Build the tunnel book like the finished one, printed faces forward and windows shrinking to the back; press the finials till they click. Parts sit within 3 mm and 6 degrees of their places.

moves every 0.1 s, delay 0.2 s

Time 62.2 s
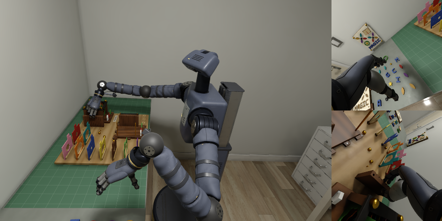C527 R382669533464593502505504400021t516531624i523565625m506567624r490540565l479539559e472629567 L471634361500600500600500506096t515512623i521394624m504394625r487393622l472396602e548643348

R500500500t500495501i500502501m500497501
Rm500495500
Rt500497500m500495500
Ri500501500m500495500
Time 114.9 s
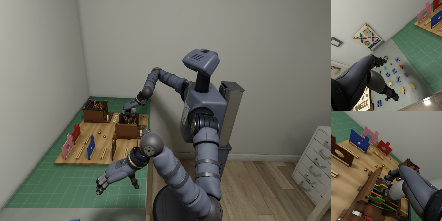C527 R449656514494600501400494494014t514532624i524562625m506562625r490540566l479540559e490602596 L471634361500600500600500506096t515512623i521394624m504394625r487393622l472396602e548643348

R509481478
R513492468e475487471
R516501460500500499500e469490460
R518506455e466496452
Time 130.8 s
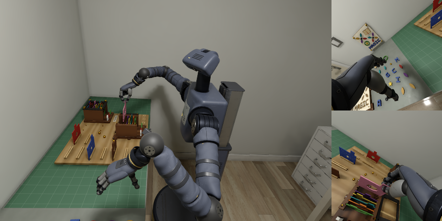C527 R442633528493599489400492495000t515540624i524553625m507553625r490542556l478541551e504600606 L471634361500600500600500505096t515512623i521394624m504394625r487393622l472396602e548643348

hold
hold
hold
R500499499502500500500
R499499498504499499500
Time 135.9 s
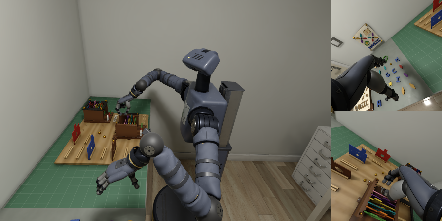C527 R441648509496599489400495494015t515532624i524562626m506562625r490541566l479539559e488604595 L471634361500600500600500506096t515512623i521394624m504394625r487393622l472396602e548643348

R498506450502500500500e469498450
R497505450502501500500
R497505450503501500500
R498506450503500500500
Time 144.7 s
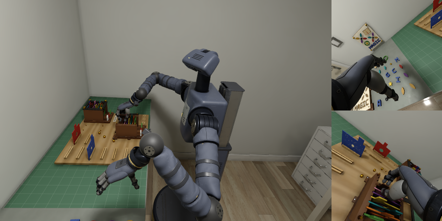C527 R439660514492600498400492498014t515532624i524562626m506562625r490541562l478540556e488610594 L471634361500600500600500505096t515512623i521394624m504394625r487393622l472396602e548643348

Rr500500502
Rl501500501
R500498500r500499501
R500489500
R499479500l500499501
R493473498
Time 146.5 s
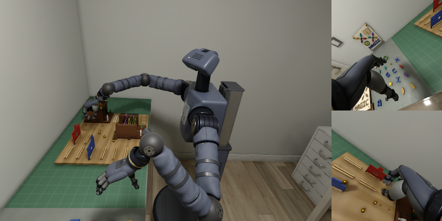C527 R390651499495600499400495495014t515532624i523562626m506562625r490540566l478539560e469606566 L471634361500600500600500506096t515512623i521394624m504394625r487393622l472396602e548643348

R459507488
R474509492
R488512496500500501500
R495509500
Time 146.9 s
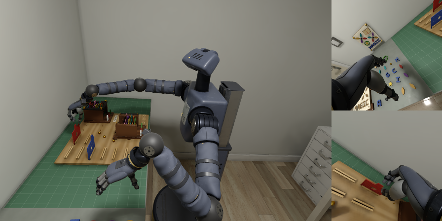C527 R371654493496600500400496494014t515532624i523562626m506562625r490540566l478539560e463608544 L471634360500600500600500506096t515512623i521394624m504394625r487393622l472396602e548643349

hold
hold
hold
hold
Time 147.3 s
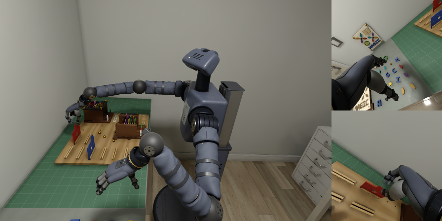C527 R369657492496600500400496494014t515532624i523562626m506562625r490540566l478539560e463610539 L471634361500600500600500505096t515512623i521394624m504394625r487393622l472396602e548643349

R500508501t500503499i500498499m500499499
R500514501t501508498i500495499m500496499r500500499l500501498
R500516501t500503500i500498500m500499500r500500501l501500500
R500513500t501506498i500497499m500497499r500500498l501500498
R500508500t499501501i500496500m500496500r500500501l500500501
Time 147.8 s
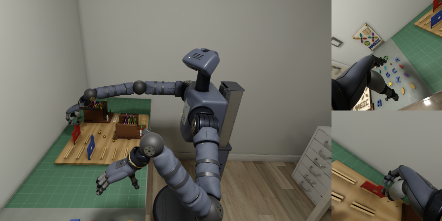C527 R369660492495600500400495494010t515535624i523559625m506561625r490540566l478539559e463612539 L471634361500600500600500505096t515512623i521394624m504394625r487393622l472396602e548643349

Rm500496501
Rm500497501r500500501l500500501
Rt500503500i500496500m500496500
Rt500504500i500496500m500495500
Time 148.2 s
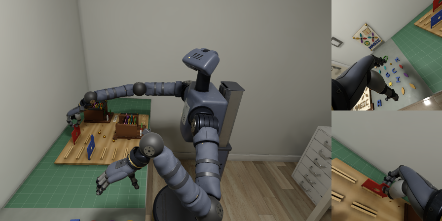C527 R369664492495600500400495494003t515538624i523555625m506556625r490540566l478539559e463614539 L471634361500600500600500506096t515512623i521394624m504394625r487393622l472396602e548643349

Rt500502499i500500499m500499499
Rt501509497i499498498m500497498r500500498l500500499
Rt502515494i498495497m500495496r500500497l501500497
R500498500t502516493i498493497m500493496r500500497
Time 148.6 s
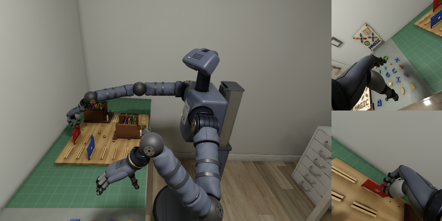C527 R369664492495600500400495494000t515538625i524553625m506553626r490540566l479539559e463614539 L471634361500600500600500505096t515512623i521394624m504394625r487393622l472396602e548643349

R500490500t502515494i498492497r500500497l501501497
R501481501r500500497l501500497
R506474503r500500497l500500498e501484513
R513471506r500500497l500500498
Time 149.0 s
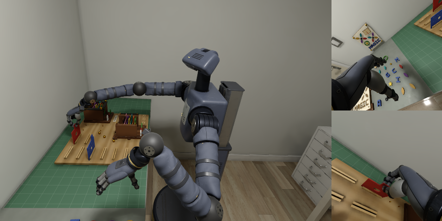C527 R369662492495600500400495494000t515541623i523554625m507554625r490540563l479539556e463613539 L471634361500600500600500505096t515512623i521394624m504394625r487393622l472396602e548643349

R525475510500500500500
R535480514501500501500r500501497l500501498
R541483517
R544483518501500500500e514489543
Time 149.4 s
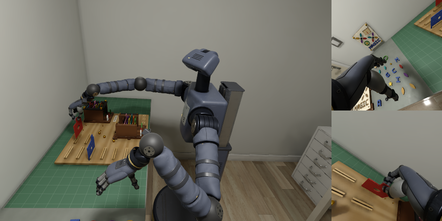C527 R375651495495600500400495494000t515541623i523554625m507554625r490540559l479540554e464607549 L471634360500600500600500506096t515512623i521394624m504394625r487393622l472396602e548643348

R546483518r499501499l500501499e516487540
R546483517502500500500
R546483518
R545482518t501514495r500501499l500501499
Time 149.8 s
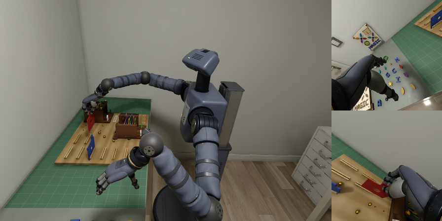C527 R394643502493600502400493494000t515541623i523554625m507554625r490541557l479541552e470602569 L471634361500600500600500505096t515512623i521394624m504394625r487393622l472396602e548643348

R545483518501500499500
R545483518502500499500e520490526
R542484516502500499500e519489522
R539486515e519491520
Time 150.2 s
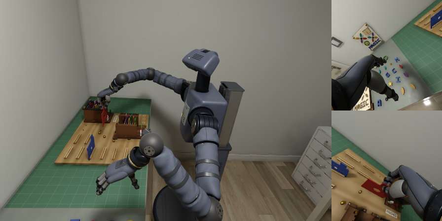C527 R414636510492600503400492494000t515540624i523554625m507554624r490542556l478542551e478599583 L471634361500600500600500505096t515512623i521394624m504394625r487393622l472396602e548643348

R534495513501500500500
R528503511
R518510507
R508512504
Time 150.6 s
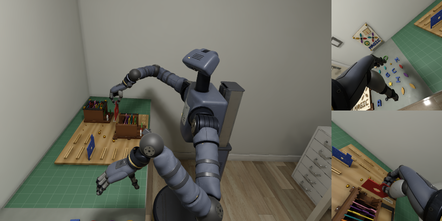C527 R431631517491599506401492494000t515540624i523554625m507554625r490542556l478542551e487596592 L471634361500600500600500505096t515512623i521394624m504394625r487393622l472396602e548643348

R502509501
hold
hold
hold
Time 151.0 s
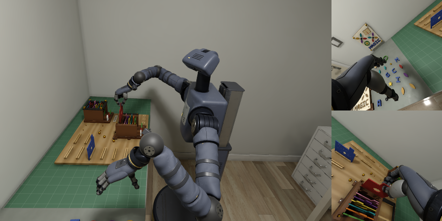C527 R436635519492599506400492494000t515540624i523554625m507554625r490542556l478542551e490598595 L471634361500600500600500505096t515512623i521394624m504394625r487393622l472396602e548643348

hold
R501500501501500500500i499493498m498493497r500501500
R501500501501499499500
R501501501
R500503501
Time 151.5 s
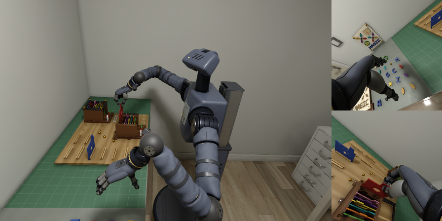C527 R436635520492599506400492494000t515541624i523554625m507554625r490542556l478542551e490598595 L471634361500600500600500506096t515512623i521394624m504394625r487393622l472396602e548643348

R500505500
R500505500
R500504499
R500504498
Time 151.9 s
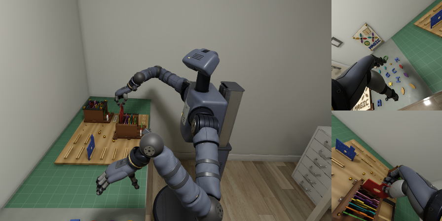C527 R436636520493600507400493493000t515540624i523553625m505553625r490543556l478542551e490599595 L471634361500600500600500505096t515512623i521394624m504394625r487393622l472396602e548643348

R501504498
R500504501499500500500
R500504502498500500500
hold
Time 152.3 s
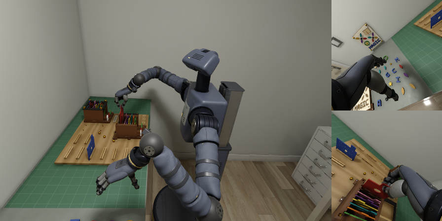C527 R436638519493600507400493493000t515540624i523554625m505553625r490543556l478542551e489599595 L471634361500600500600500506096t515512623i521394624m504394625r487393622l472396602e548643348

hold
hold
R500496501501500500500
R500492501
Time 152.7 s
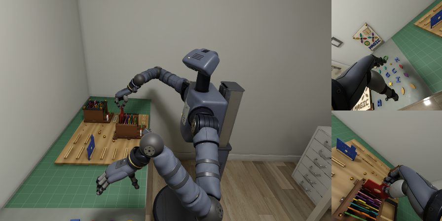C527 R436639520493600505400493493000t515540624i523554625m505553625r490543556l478542551e490600596 L471634361500600500600500506096t515512623i521394624m504394625r487393622l472396602e548643348

R500490500501500500500
R500490500
R500493500501500500500
hold
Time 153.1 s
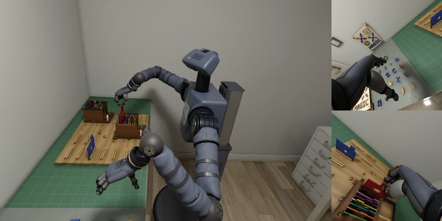C527 R436636520493600506400493493000t515540624i523553625m505553625r490543556l478542551e490599595 L471634361500600500600500505096t515512623i521394624m504394625r487393622l472396602e548643348

hold
hold
hold
R500500500499500501500
R500500500498499502500
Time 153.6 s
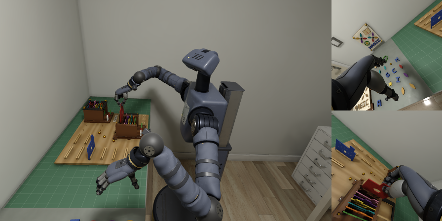C527 R436635520493599507400493493000t515540624i523553625m505553625r490543556l478542551e490598595 L471634361500600500600500505096t515512623i521394624m504394625r487393622l472396602e548643348

R500501501498499502500
R500501501498499501500
hold
hold
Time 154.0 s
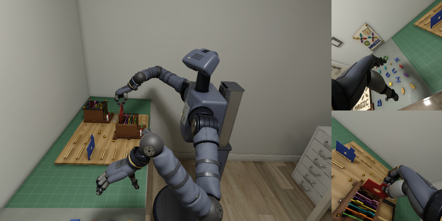C527 R436635520491599505401491492000t515540624i523553625m505553625r490543556l478542551e491599596 L471634361500600500600500505096t515512623i521394624m504394625r487393622l472396602e548643348

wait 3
R500501500
R500504500
R500505500
R500504500
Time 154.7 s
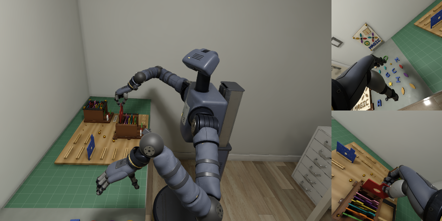C527 R436635520490599504401491492000t515540624i523553625m505553625r490543556l478542551e491599597 L471634361500600500600500506096t515512623i521394624m504394625r487393622l472396602e548643348

hold
Rt501514494i499492496m500494497
hold
hold
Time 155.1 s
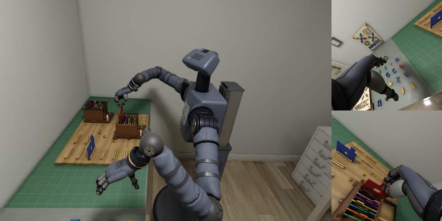C527 R436637520490599504401491492000t515540624i523553625m505553625r490543556l478542551e491600597 L471634361500600500600500505096t515512623i521394624m504394625r487393622l472396602e548643348

hold
R500498500t501514495i498494498
R500496500
R500494500
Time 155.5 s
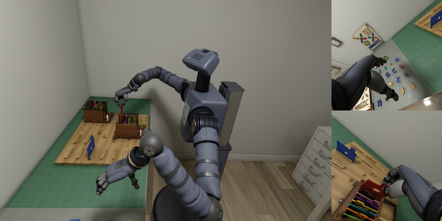C527 R436637520490599504401491492000t514540623i524552624m505554625r490543556l478542551e491600597 L471634361500600500600500505096t515512623i521394624m504394625r487393622l472396602e548643348

R500495500
R500497500
hold
hold
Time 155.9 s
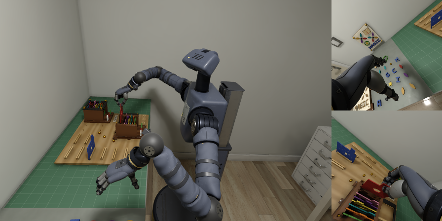C527 R436635520490599504401491492000t514540624i523553625m505554625r490543556l478542551e491599597 L471634361500600500600500505096t515512623i521394624m504394625r487393622l472396602e548643348

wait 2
R500500500500501500500
R500500500501502500500
R500500500501503500500
R500500500501502500500
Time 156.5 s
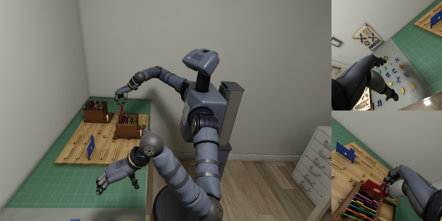C527 R436635520491599504401491493000t514540624i523553625m505554625r490543556l478542551e491599596 L471634361500600500600500505096t515512623i521394624m504394625r487393622l472396602e548643348

R500500500501501500500
hold
hold
hold
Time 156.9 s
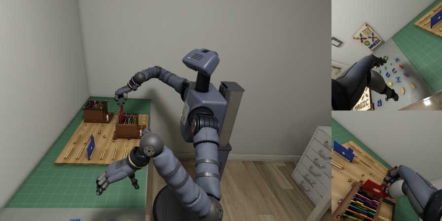C527 R436635520491599506401491496000t514540624i523553625m505554625r490543556l478542551e490599595 L471634361500600500600500506096t515512623i521394624m504394625r487393622l472396602e548643348

Ri498492497
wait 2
R501502500e501496500
R501504500e501499501
R500505500e500502500
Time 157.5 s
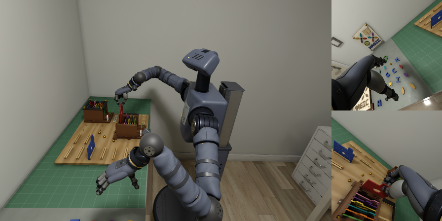C527 R436635520491599506401491496000t514540624i523553625m505553625r490543556l478542551e490599595 L471634361500600500600500505096t515512623i521394624m504394625r487393622l472396602e548643348

R500505500
R500503500
hold
hold
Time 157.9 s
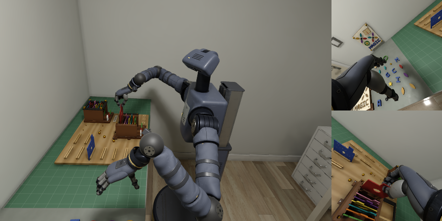C527 R436637520491599506401491496000t514540624i523553625m505553625r490543556l478542551e490599595 L471634361500600500600500505096t515512623i521394624m504394625r487393622l472396602e548643348

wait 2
R500502499
R501504498499501500500
R501505499498501500500
R500504502498500500500
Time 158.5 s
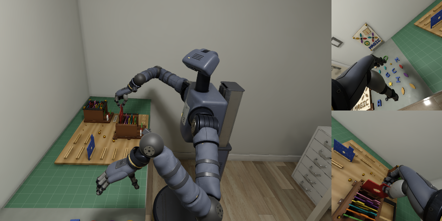C527 R436638520491599506401491496000t514540624i523553625m505553625r490543556l478542551e490599595 L471634361500600500600500506096t515512623i521394624m504394625r487393622l472396602e548643348

hold
R500501501499500500500
hold
hold
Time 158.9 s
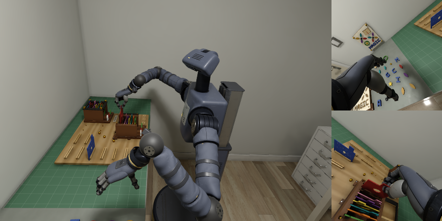C527 R436639520491600504400491496000t514540624i523553625m505553625r490543556l478542551e490600596 L471634361500600500600500505096t515512623i521394624m504394625r487393622l472396602e548643348

hold
R500508503498500500500
R500518505496501500500
R500528505
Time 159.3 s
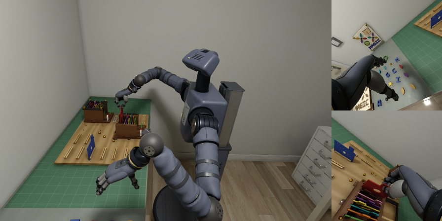C527 R436640520491600503400491497000t514540624i523553625m505553625r490543556l478542551e491600596 L471634361500600500600500505096t515512623i521394624m504394625r487393622l472396602e548643348

R500535503498500500500
R500534501
R500527500e501509501
R500517499
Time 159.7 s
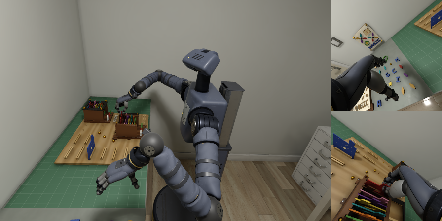C527 R436653521491600499400491498000t514540624i523553625m505553625r490543556l478542551e493607599 L471634361500600500600500505096t515512623i521394624m504394625r487393622l472396602e548643348

R500510499t501510496i499494497m500496498
R500505500t500504499i500498499m500499499
Rt500499500i500501500m500501500
Rt500498500i500502500m500502500
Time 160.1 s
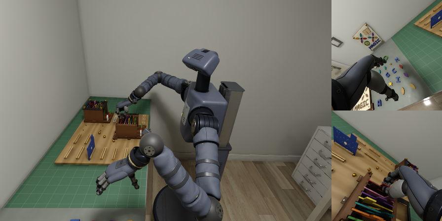C527 R436660521491600498400491498000t514540624i523553625m505554625r490543556l478542551e493610599 L471634361500600500600500506096t515512623i521394624m504394625r487393622l472396602e548643348

Rt500497500i500503500m500503500
Rt500496500i500504500m500504500
Rt501495500i500506500m500505500r500499502l500498503
Rr500498506l500499503
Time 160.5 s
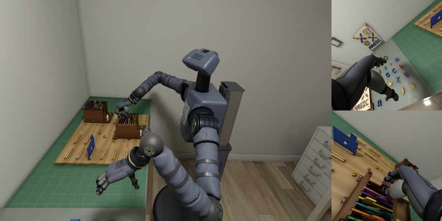C527 R436660521491600498400491498004t514537624i523555625m505557625r490543556l478542551e493610599 L471634361500600500600500505096t515512623i521394624m504394625r487393622l472396602e548643348

Rm501503500r500499504l501498506
Ri500502501r500499503l501499503
Rr500500502
Rl500500502
